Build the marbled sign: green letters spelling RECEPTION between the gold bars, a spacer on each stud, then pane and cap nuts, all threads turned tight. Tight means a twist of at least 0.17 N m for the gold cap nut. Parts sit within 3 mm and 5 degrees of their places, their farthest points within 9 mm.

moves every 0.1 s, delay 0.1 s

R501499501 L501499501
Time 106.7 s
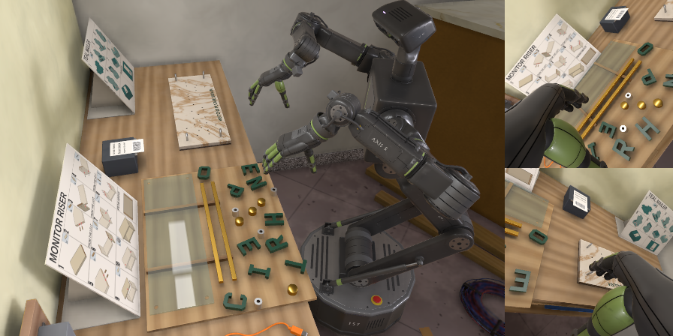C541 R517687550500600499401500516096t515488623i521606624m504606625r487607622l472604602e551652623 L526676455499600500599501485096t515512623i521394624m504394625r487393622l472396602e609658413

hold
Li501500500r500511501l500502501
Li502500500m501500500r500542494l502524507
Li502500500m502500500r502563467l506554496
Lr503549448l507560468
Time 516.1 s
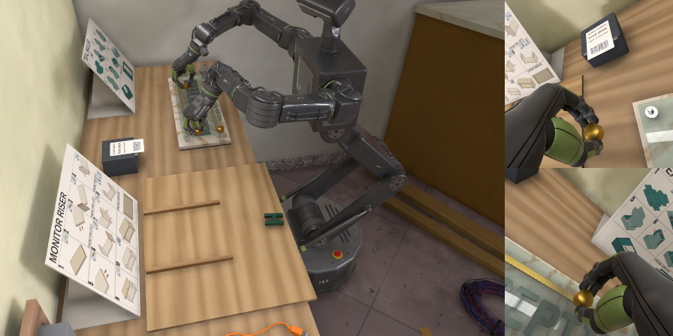C541 R432717638504600501402505479018t515530624i524563625m507562625r490543556l478542551e497668708 L452717557503600503584496554018t515472625i523439625m506439625r490457556l478458551e508660503

B509470500
B507475500
B505480500
B504484500
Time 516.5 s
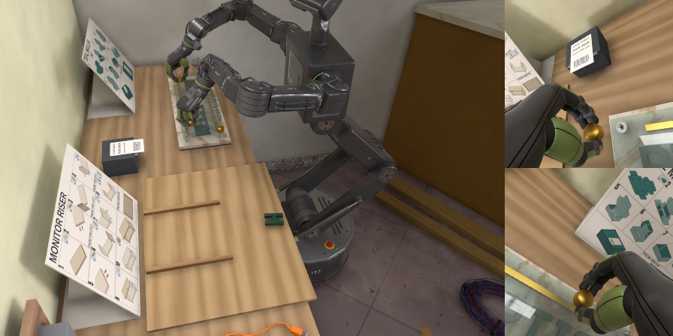C541 R426717649505600501402505479018t515530624i524563625m507562625r490543556l478542551e492668718 L445717569503600503584496554018t515472625i523439625m506439625r490457556l478458551e502660513

B503489500
R501498499 B502495500
hold
hold
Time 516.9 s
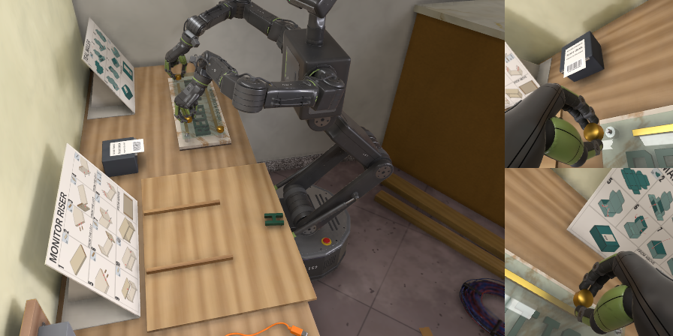C541 R424717653505600501402505479018t515530624i524563625m507562625r490543556l478542551e490668721 L443717572503600503584496554018t515472625i523439625m506439625r490457556l478458551e501660516

hold
hold
hold
hold
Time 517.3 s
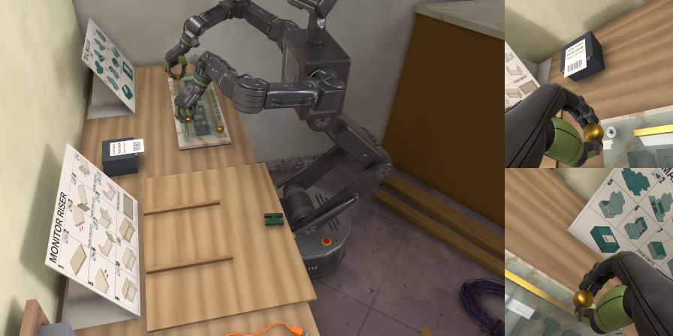C541 R424717652504600501402505479018t516530624i524563625m507562625r490543556l478542551e490668721 L443717572503600503584496554018t515472625i523439625m506439625r490457556l478458551e501660516

hold
hold
R501499502500496500500 L501499499500496500500
R499499506500490501500 L501499499500491500500
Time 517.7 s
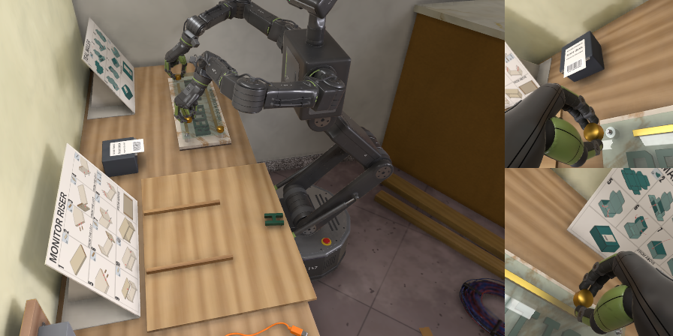C541 R424717653505600501403505477018t516530624i524563625m507562625r490543556l478542551e491668722 L443717572503600503583495556018t515472625i523439625m506439625r490457556l478458551e500660517

R497500513500481501500 L500500499500482501500
R496501517500473501500 L500501499499475501500
R496502521499469501500 L500502499499471501500e488499524
R495502522499466501500t503516495 L500502499499469501500e490492527
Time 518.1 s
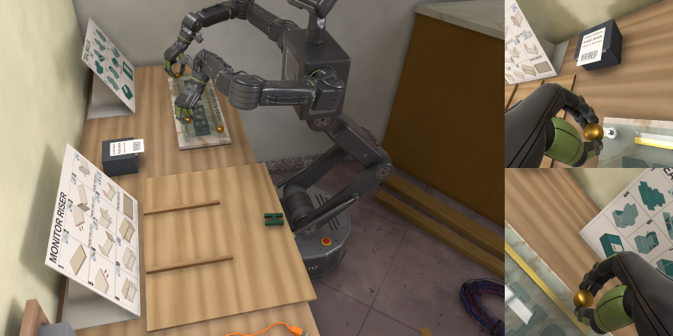C541 R422718660503600502418504443018t516530624i524563625m507562625r490543556l478542551e495672726 L443718572501600504559496581018t515472625i523439625m506439625r490457556l478458551e496660524

R495501521500466501500 L500501498499468501500e491491528
R495501521500466501500 L500501498499468500500e492492529
R495501521499465501500 L499502498499468500500e493492530
R495502521499465501500 L499502498499468501500e494494529
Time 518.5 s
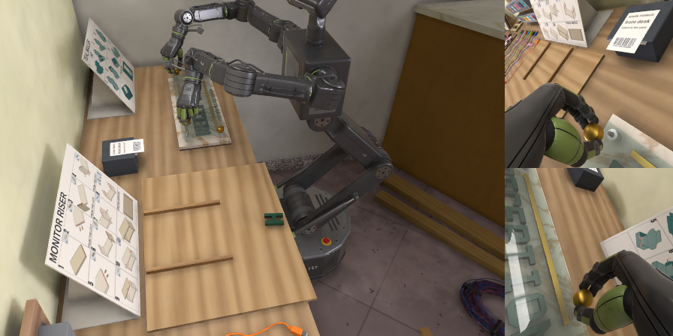C541 R420719670502600502456502410018t517530624i524564625m507562625r490543556l478542551e494675726 L442720571500600502514498599018t515472625i523439625m506439625r490457556l478458551e493657536

R495502521499466501500 L500501498499468501500e495495528
R496502521500466501500t500515495i498491497m499492497 L500501498499469500500
R495502521500466501500 L499502499499471500500
R495503520500468500500 L500506499499473500500e491524514
